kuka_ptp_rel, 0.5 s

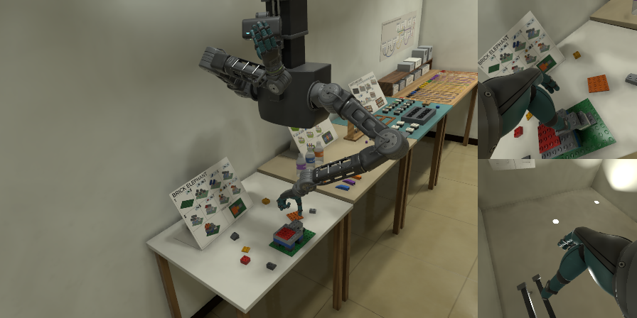R joints 127 -7 -97 93 -25 -96 -31, 396 159 1702, 11 -41 91, 63 73 25, 96, tips 15 -12 123, 21 106 124, 4 106 125, -13 107 122. L joints 43 69 -96 127 66 -31 -36, 249 161 895, 0 1 -100, -2 100 1, 77, tips 15 -2 125, 24 -93 126, 6 -95 126, -10 -40 66. Torso joints 500. Base. Camera 1350 999 1862, -62 -64 -44, -68 73 -11

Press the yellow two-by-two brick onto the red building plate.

R: PTP_REL {A1 -0.07, A2 -0.07, A3 -0.07, A4 0.01, A5 -0.07, A6 -0.12, A7 0.03}
L: PTP_REL {A1 -8.60, A2 -16.13, A3 0.69, A4 -1.88, A5 -24.48, A6 -6.40, A7 20.76}
L: GRIP(53.7)
L: SET_thumb({thumb_x 0.1, thumb_y -6.7, thumb_z -0.1})
L: SET_index({index_x -0.2, index_y 11.7, index_z -0.2})
L: SET_middle({middle_x -0.1, middle_y 12.7, middle_z -0.3})
SET_torso({t1 1.1})
